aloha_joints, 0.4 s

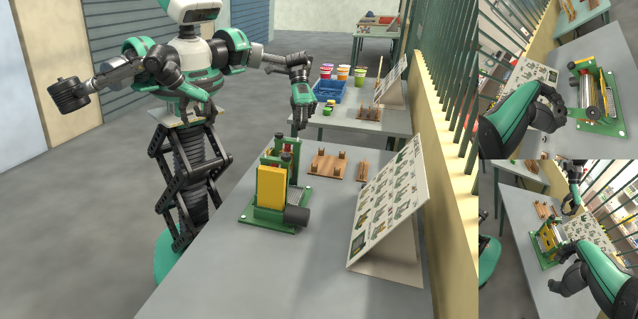R joints 66 71 -43 113 108 -80 -29, 416 -224 332, -1 0 -100, 35 94 -1, 42, tips 15 18 124, 24 76 126, 6 76 125, -10 41 66, -21 39 59. L joints 74 52 -63 112 67 -71 27, 503 120 269, -1 -1 -100, -87 50 0, 21, tips 14 -28 124, 24 -63 125, 6 -66 125, -10 -43 56, -22 -42 51. Torso joints 316. Base. Camera 1272 -757 706, -70 56 -44, 63 78 -1
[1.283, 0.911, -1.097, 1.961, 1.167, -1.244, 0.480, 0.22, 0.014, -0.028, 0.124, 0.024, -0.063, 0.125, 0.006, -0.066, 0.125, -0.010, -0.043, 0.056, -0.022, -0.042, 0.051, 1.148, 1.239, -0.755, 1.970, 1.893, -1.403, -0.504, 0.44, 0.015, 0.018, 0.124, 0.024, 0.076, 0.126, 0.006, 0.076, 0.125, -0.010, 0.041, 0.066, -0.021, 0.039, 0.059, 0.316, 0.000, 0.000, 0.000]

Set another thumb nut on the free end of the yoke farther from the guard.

[1.261, 0.900, -1.109, 1.956, 1.142, -1.212, 0.473, 0.07, 0.014, -0.038, 0.122, 0.023, -0.059, 0.124, 0.006, -0.060, 0.123, -0.010, -0.042, 0.056, -0.021, -0.042, 0.051, 1.147, 1.239, -0.755, 1.968, 1.894, -1.403, -0.506, 0.44, 0.015, 0.018, 0.124, 0.024, 0.076, 0.126, 0.006, 0.076, 0.125, -0.010, 0.041, 0.066, -0.021, 0.039, 0.059, 0.316, 0.000, 0.000, 0.001]
